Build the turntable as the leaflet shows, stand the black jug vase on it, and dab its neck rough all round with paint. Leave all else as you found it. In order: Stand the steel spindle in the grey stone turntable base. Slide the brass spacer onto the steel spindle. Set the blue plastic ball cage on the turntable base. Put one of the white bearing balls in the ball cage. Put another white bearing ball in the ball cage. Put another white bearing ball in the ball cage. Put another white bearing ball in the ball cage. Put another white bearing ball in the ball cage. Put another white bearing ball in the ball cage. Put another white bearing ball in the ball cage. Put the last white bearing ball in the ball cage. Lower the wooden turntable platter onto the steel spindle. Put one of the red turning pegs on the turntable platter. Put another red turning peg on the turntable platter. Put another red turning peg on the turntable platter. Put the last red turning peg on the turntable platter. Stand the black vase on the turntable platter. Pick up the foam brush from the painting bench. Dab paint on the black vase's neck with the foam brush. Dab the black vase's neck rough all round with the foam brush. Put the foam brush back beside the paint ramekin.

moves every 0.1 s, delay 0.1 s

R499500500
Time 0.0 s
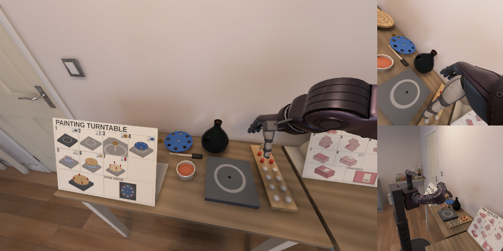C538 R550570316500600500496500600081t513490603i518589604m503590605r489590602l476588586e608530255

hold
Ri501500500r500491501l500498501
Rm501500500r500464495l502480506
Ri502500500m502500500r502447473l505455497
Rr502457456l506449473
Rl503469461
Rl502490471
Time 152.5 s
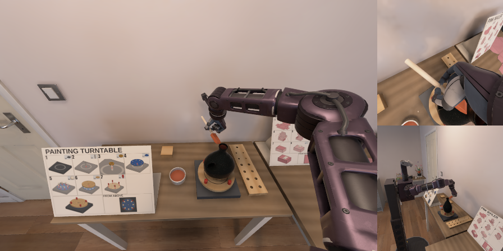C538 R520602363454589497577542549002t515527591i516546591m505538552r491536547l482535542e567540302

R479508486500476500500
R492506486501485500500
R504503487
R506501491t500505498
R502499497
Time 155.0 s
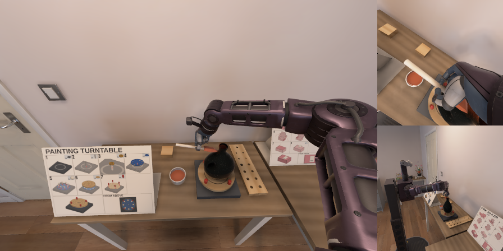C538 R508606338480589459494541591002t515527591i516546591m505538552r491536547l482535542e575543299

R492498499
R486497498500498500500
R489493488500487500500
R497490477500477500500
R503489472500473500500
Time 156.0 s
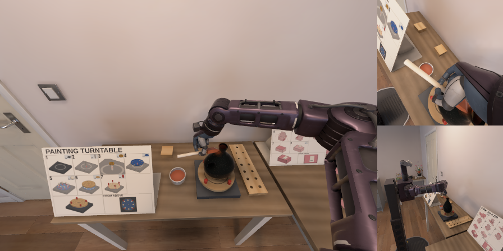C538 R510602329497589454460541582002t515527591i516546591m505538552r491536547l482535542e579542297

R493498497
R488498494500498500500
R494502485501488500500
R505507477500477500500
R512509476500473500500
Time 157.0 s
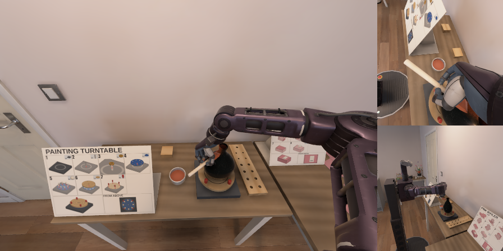C538 R515606321515589456432541560002t515527591i516546591m505538552r491536547l482535542e583547295

R494498494
R491497489500498500500
R501493484500488500500e502494497
R513490482500477500500
R520489483500473500500
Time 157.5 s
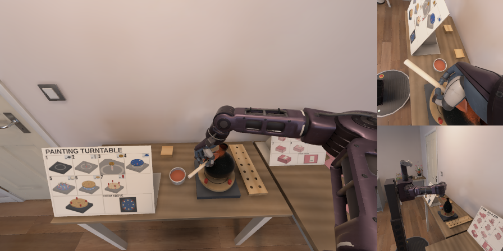C538 R516604316520589458425541552002t515527591i516546591m505538552r491536547l482535542e585545293

R519491487500476500500
R514496498500485500500e504498496
R508500508t500505497e499493499
R503501509e497494501
R500500502
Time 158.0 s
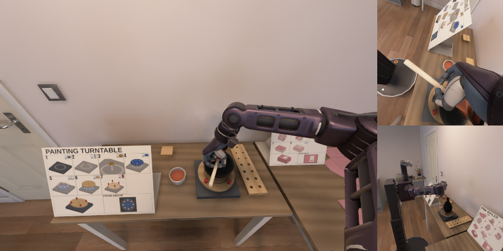C538 R523601315530589466414541530002t515527590i516546591m505538552r491536547l482535542e587544291

R496499493500500499500
R496498487500498499500
R506502486500487500500
R518507488500476500500e509502493
R524510491500473500500e508496492
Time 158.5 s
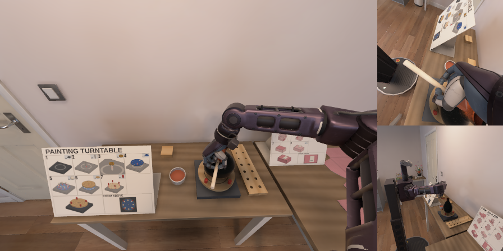C538 R525602311534589469411541519002t514527590i516546591m505538552r491536547l482535542e589544290

R521508495500477500500e504491494
R512506503500486500500e499494499
R504503511
R499501510
R499500503
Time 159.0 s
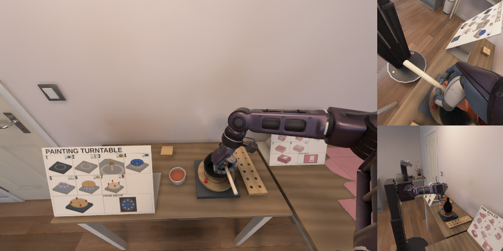C538 R533605313541589480409541495002t514527590i516546591m505538552r491536547l482535542e589542290

R499499492
R499497486
R498497488
hold
hold
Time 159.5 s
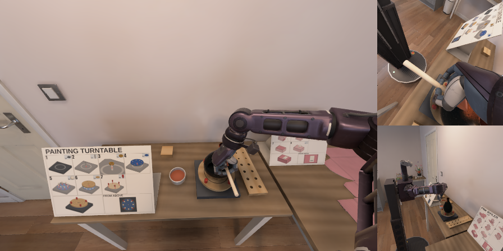C538 R533605310541589480409541495002t514527590i516546591m505538552r491536547l482535542e590542288

R499500500
hold
hold
Re503511500
Re505519500
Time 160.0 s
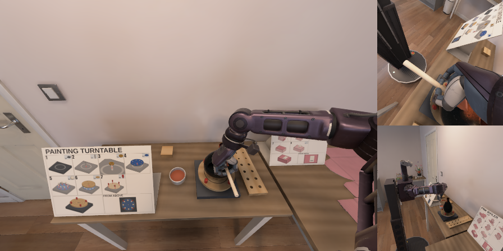C538 R533605310541589480409541495002t514527590i516546591m505538552r491536547l482535542e590543288

Re505522500
R501499497501501500500e506516497
R506498490503504502500e514509487
R515499489506508506500e525505473
R531505504509510512500e534511460
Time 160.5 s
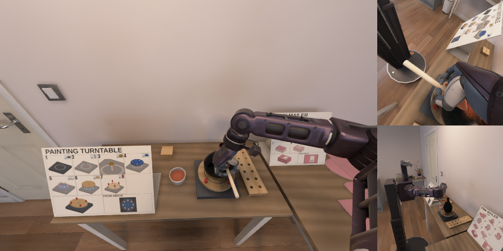C538 R535605308539590481408539499002t514527590i516546591m505538552r491536547l482535542e597550283

R543516520510510517500e534516454
R546531527510510517500
R539542525509508515500
R532549521508507513500
R529555518508506511500
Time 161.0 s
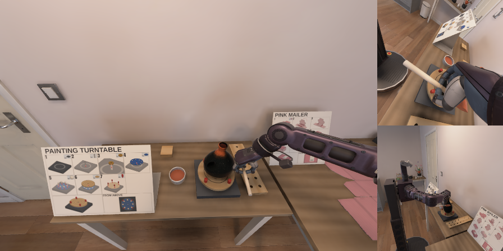C538 R553618318510599491403511519002t514527590i516546591m505538552r491536547l482535542e608559266

R526557515507505509500
R519555514506505508500
R504545513505505506500
R490532508503506504500
R478517496502511502500e498503502
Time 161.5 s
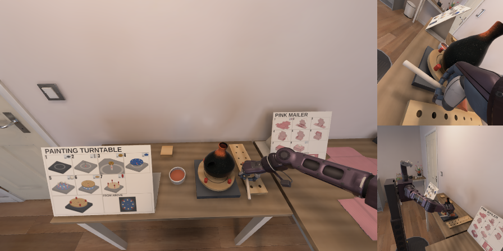C538 R562644326495600501404495529002t514527590i516546591m505538552r491536547l482535542e606571267

R474507485501516500500
R477501481501518500500
R481500481500517500500
R482499483500515500500
R481499486500514501500e502499496
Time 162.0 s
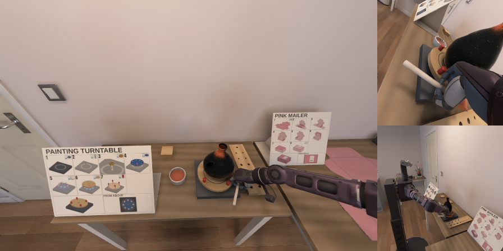C538 R552648320495600504416494553002t514527590i516546591m505538552r491536547l482535542e608567266

R480499488500513501500e502511492
R481500489500513500500e502518489
R479500491500516499500e499522492
R473500492500523499500
R468500494500530500500
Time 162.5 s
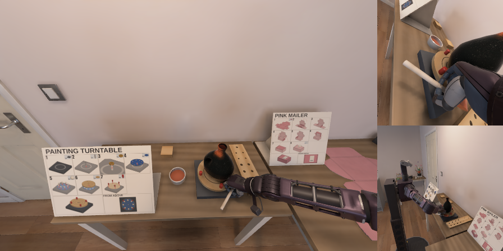C538 R542648314496600504432494573002t514527590i516546591m505538552r491536547l482535542e608576263

R466499498501534501500
R471499500501531500500
R478499501501524500500
R490498495501511500500
R503496484500494500500
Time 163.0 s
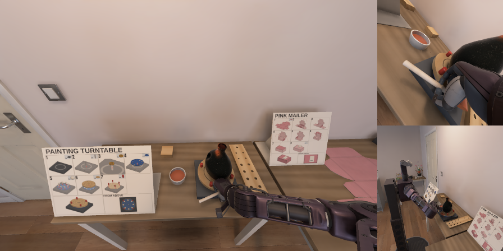C538 R528648312498600507474493596002t514527590i516546591m505538552r491536547l482535542e599591268

R518495479500477499500
R535497486499464499500
R542499496499463500500
R537498506500472501500
R528498510500481501500
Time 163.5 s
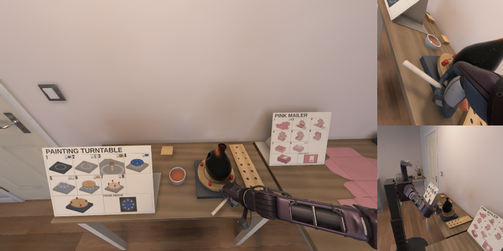C538 R542647307496600504434494575002t514527590i516546591m505538552r491536547l482535542e611573257

R524499511500485500500
R523499512500487500500
R523500515500487500500
R520500517500487500500
R518499517500486500500
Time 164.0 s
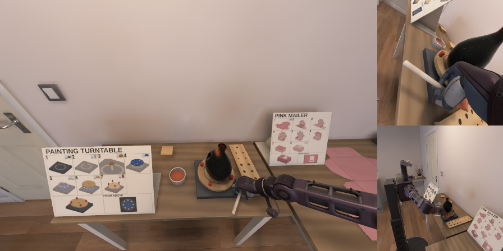C538 R554646313495600503418494556002t514527590i516546591m505538552r491536547l482535542e611567258

R518499519500485500500
R521500529500480500500
R520500539500476500500
R509500542501476500500
R496502534501483500500
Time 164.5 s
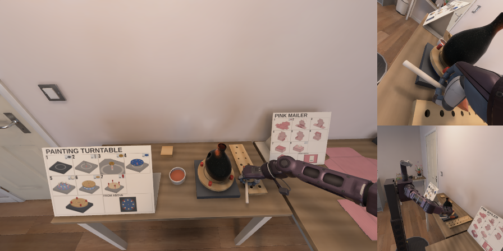C538 R564646328493600501404493526002t514527590i516546591m505538552r491536547l482535542e604573271

R485503511500497499500
R480504488500510499500
R481502472501519499500
R482500467501522499500
R481499471500522500500
